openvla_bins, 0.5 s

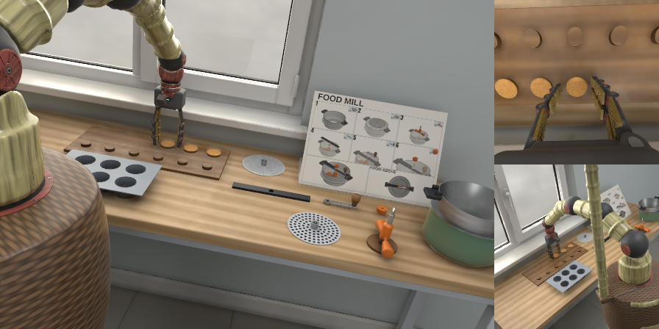R -266 -85 1444, -13 88 46, -98 -17 5, 63. Base. Camera 668, 13 -88 -47

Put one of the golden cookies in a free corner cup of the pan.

128 130 129 128 128 128 121 128 128 128
